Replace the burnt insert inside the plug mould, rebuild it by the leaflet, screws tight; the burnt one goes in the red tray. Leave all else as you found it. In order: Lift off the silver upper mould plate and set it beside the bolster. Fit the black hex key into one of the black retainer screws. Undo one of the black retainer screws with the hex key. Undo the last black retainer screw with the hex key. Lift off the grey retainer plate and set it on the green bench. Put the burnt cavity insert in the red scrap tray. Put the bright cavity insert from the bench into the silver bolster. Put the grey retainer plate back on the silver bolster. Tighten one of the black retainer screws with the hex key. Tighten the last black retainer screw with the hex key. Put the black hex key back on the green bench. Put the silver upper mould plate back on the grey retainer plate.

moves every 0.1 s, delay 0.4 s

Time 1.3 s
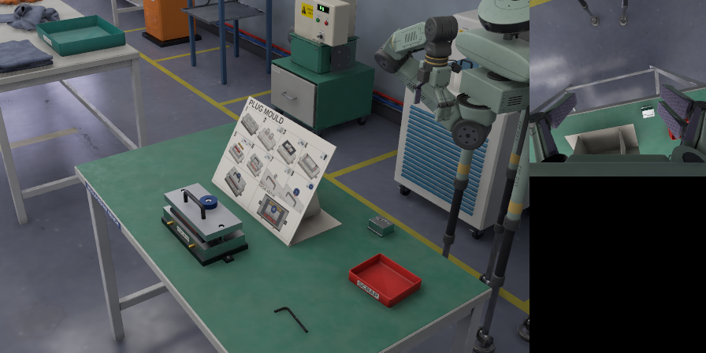C530 R619677653500600500535500407120e605660731

hold
B500501500
B501504500
B501508500
B502513500
B502517500
B503520500
B504524500
B505528500
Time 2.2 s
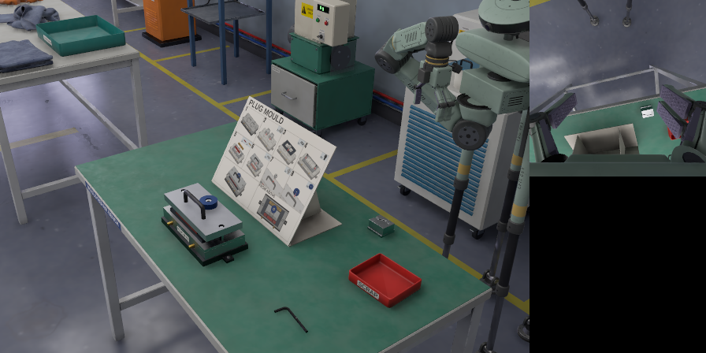C530 R619677651500600500535500407120e605660728

B505532500
B505535500
B505537500
B506540500
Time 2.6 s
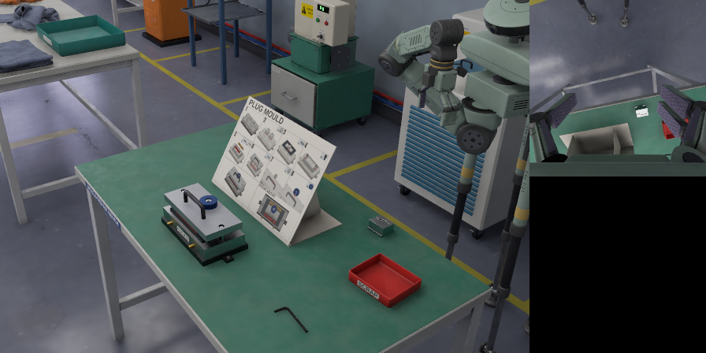C530 R621677643500600500535500407120e607660719

B506542500
B507544500
B507544500
B507545500
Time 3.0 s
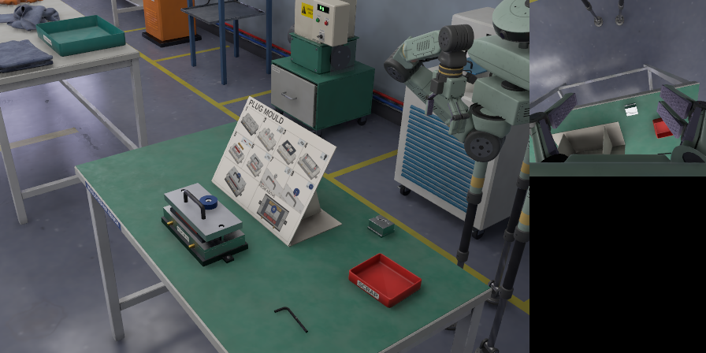C530 R624677629500600500535500407120e611660704

B507546500
B507547500
B507547500
B507547500
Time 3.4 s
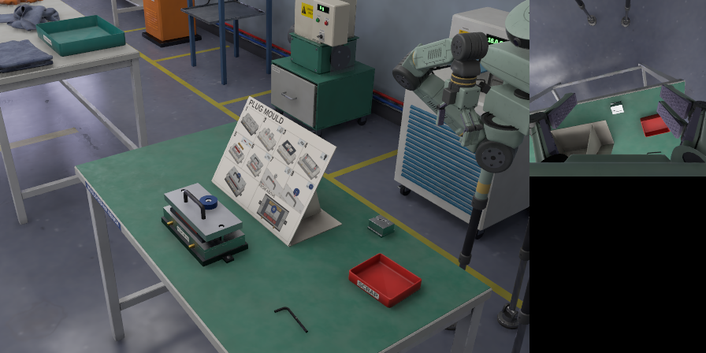C530 R628677611500600500536500407120e614660686

B507547499
B507545500
B506543500
B506542500
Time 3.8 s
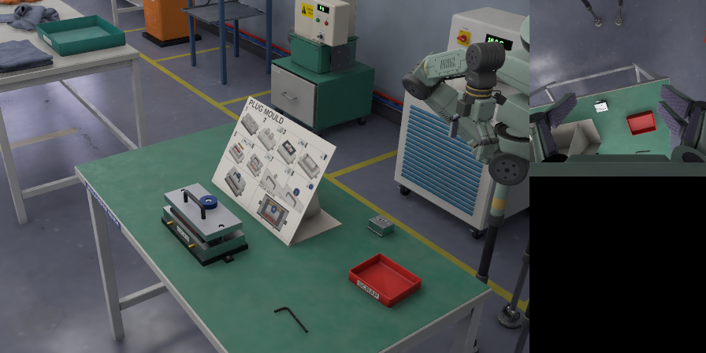C530 R632677592500600500536500407120e618660667

B506539500
B506536500
B505534500
B504531500
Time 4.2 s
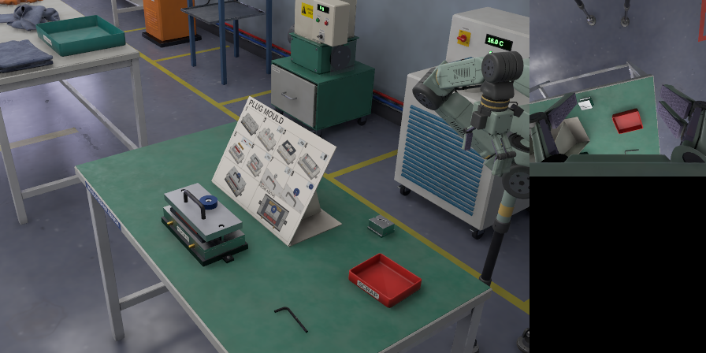C530 R636677574500600500535500406120e622660649

B504527500
B504523500
B503520500
B502516500
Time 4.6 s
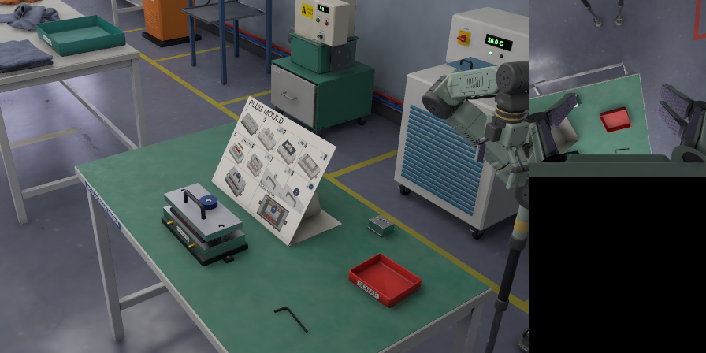C530 R639677559500600500535500406120e625660635

B502512500
B502508500
hold
hold
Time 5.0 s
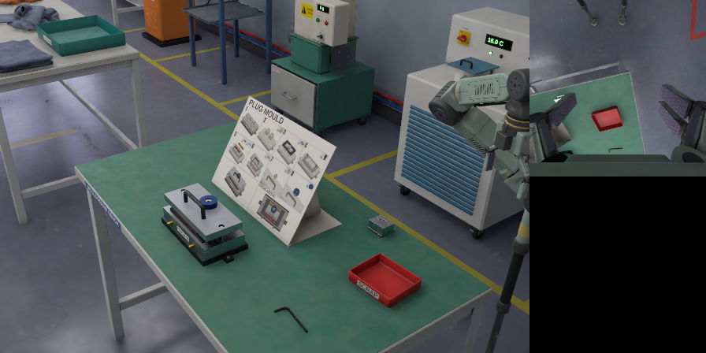C530 R641677550500600500535500406120e627660627

B500501498
B500504497
B501506496
B501507496
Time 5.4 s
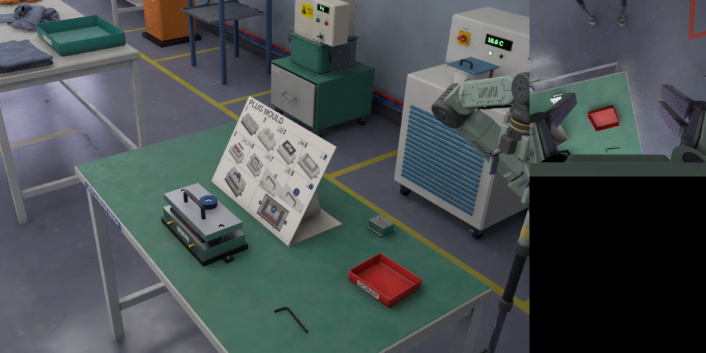C530 R641677547500600500535500406120e627660625

B501508494
B501510493
B502511492
B502513491
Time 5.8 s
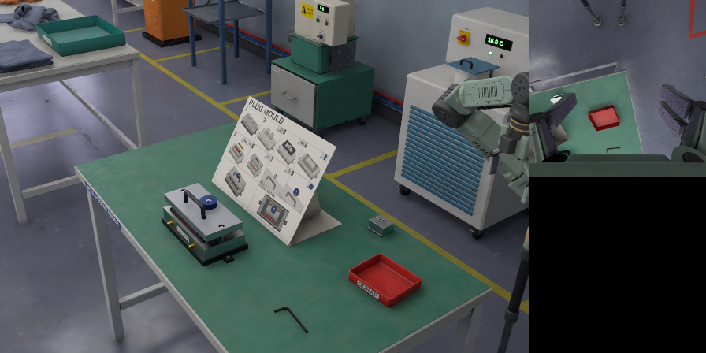C530 R641677547500600500535500406120e628660624

B503514490
B503516489
B503517488
B503519487
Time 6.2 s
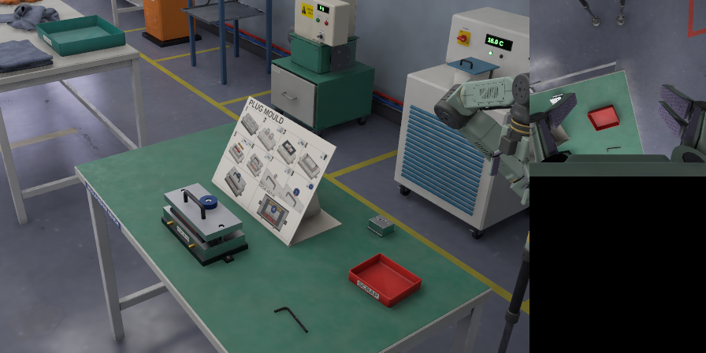C530 R641677545500600500533500406120e629660622

B503520486
B503522484
B504523483
B504525483
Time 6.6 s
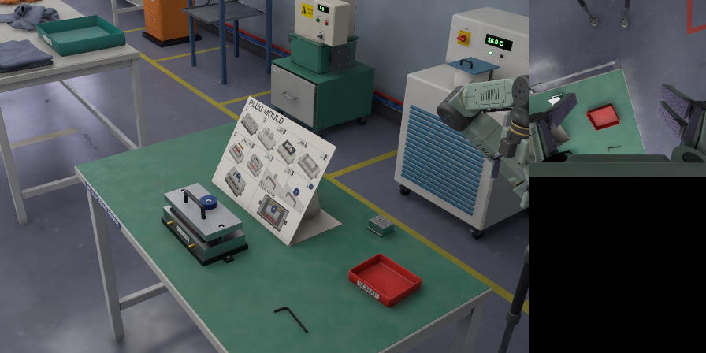C530 R640677542500600500530500404120e631660619

B505526482
B505527481
B505528479
B505529479
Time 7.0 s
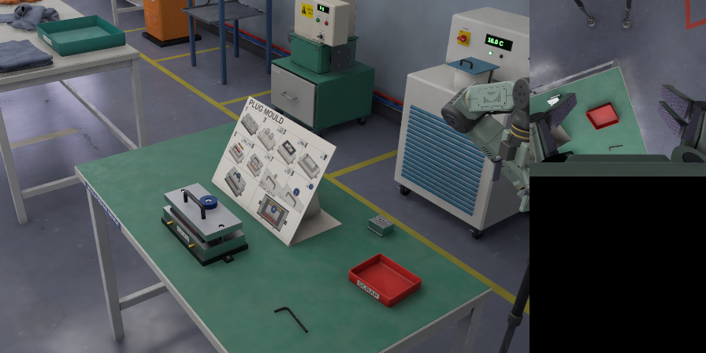C530 R638677538500600500525500403120e633660615

B505531478
B506533477
B506534476
B506535476
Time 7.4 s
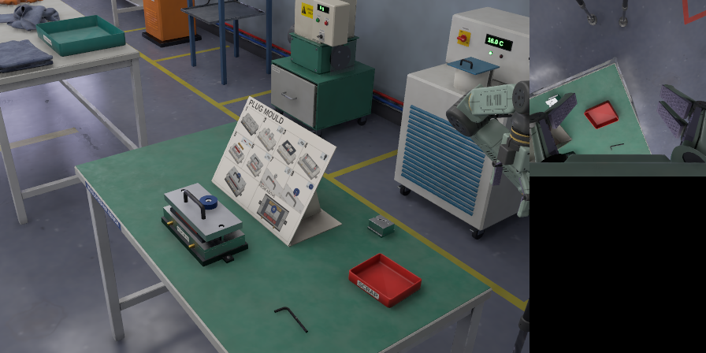C530 R636677532500600500520500402120e635660611

B506536475
B506536474
B507538473
B507538473
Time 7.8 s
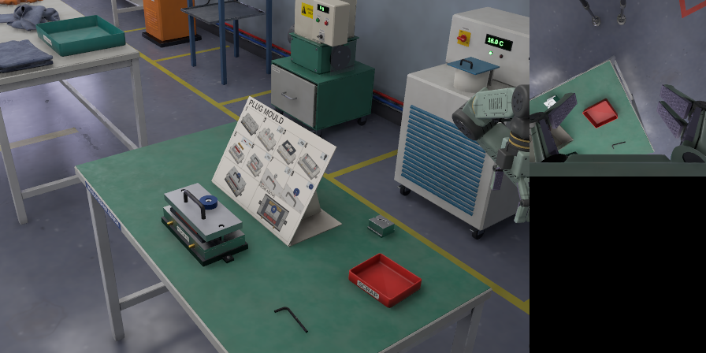C530 R633677526500600500513500401120e638660604

B507540472
B507541471
B508542470
B508543469
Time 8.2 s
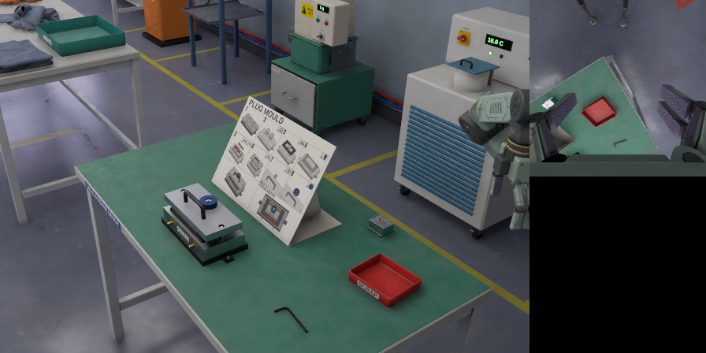C530 R630677520500600500506500400120e640660597

B508543470
B508543469
B508544469
B508545468
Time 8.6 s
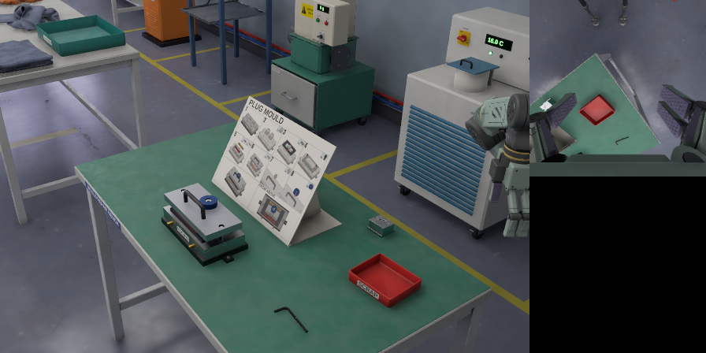C530 R625677513500600500498500400120e642660589

B508546467
B509547467
B509547466
B509547467
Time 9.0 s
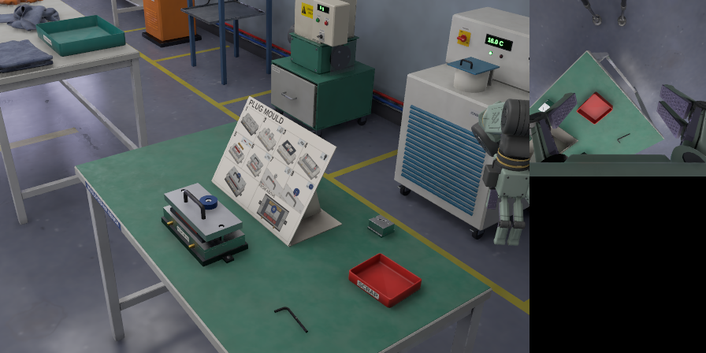C530 R620677506500600500489500401120e643660580

B509548465
B509548466
B509549465
B509550465
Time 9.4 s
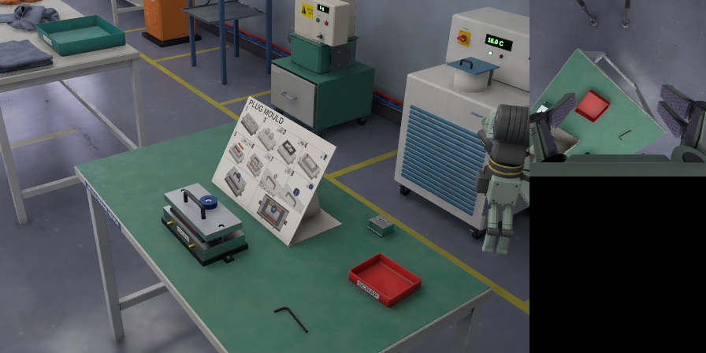C530 R613677500500600500479500402120e643660571

B509550465
B510550464
B510551464
B509550465
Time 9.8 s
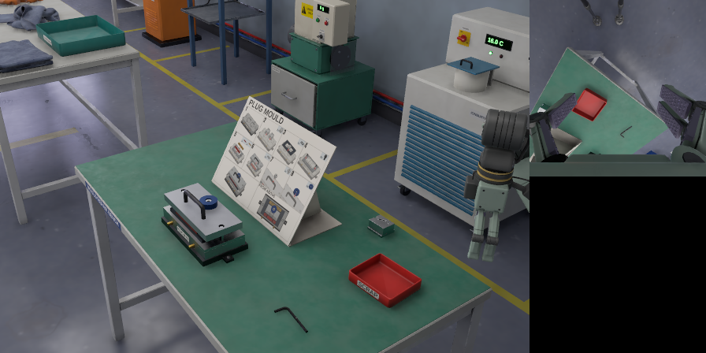C530 R606677493500600500470500405120e643660562

B509550465
B509549465
B510550464
B509550464
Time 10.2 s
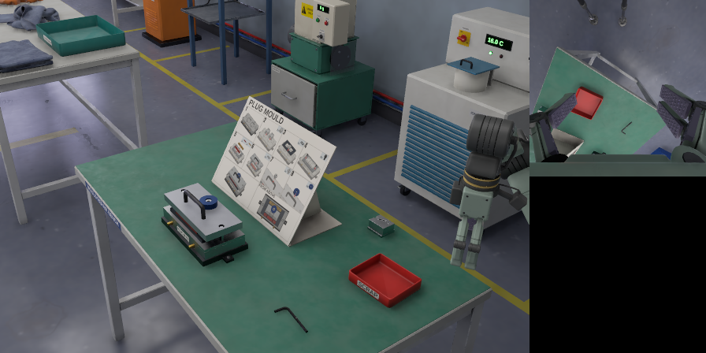C530 R597677488500600500460500408120e641660552

B509550464
B509549465
B509549466
B509549465
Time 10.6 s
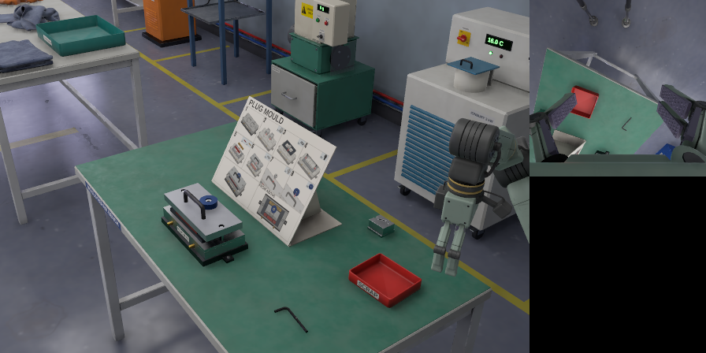C530 R588677483500600500451500413120e638660542

B509549465
B509548466
B509549466
B509548466
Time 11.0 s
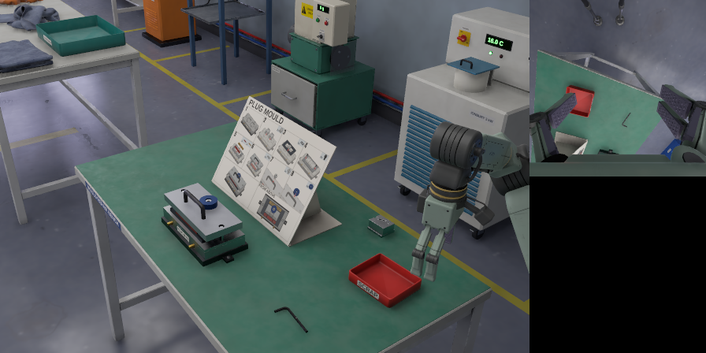C530 R579677479500600500443500418120e635660533

B509547466
B509547466
B508545468
B508545468
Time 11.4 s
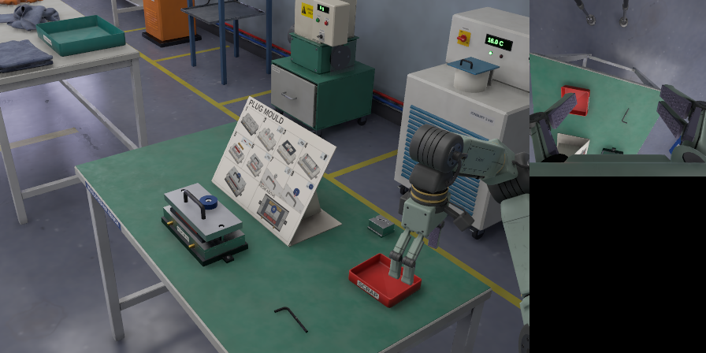C530 R570677476500600500435500424120e631660525

B508545468
B508544469
B508544469
B508543470
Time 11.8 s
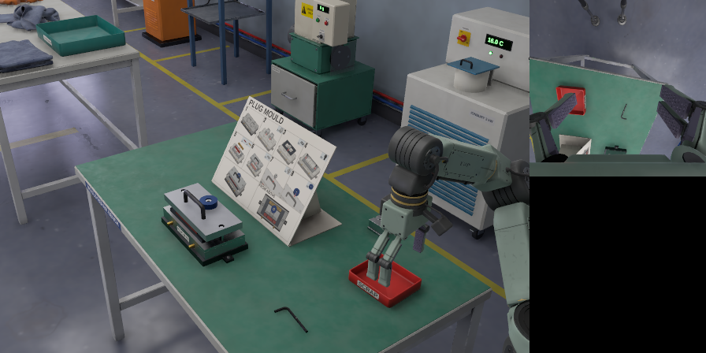C530 R561677474500600500428500431120e626660517

B508541471
B508540471
B507539472
B506538473
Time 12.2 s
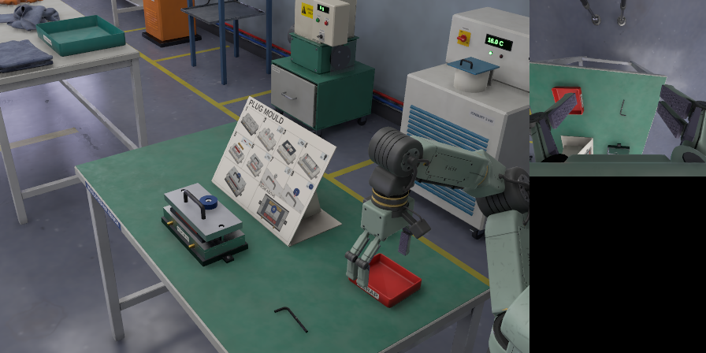C530 R552677473500600500422500437120e621660510

B506538473
B507536474
B507536474
B506535476
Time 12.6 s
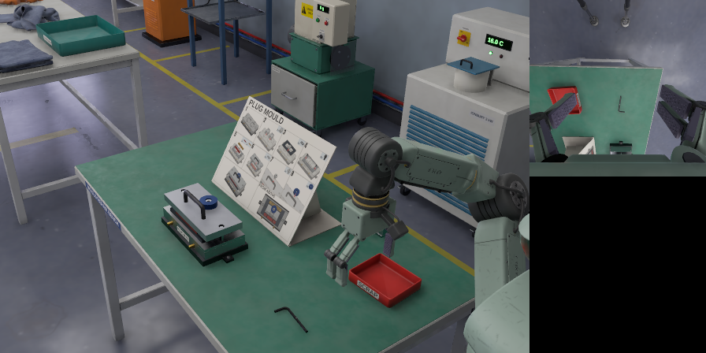C530 R544677473500600500417500444120e616660504

B505533477
B505532477
B506531478
B505530480
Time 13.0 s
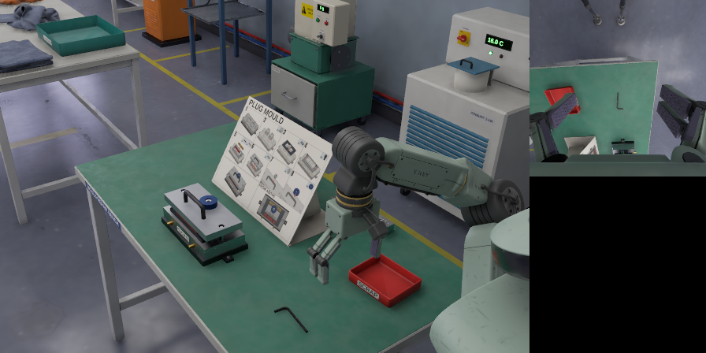C530 R537677474500600500413500450120e610660499

B505529480
B504526481
B505525481
B504524483
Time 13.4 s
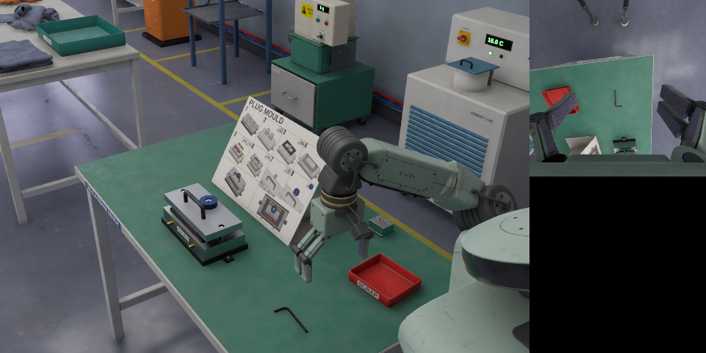C530 R531677474500600500410500456120e606660495

B504523484
B503522485
B504520486
B503519487
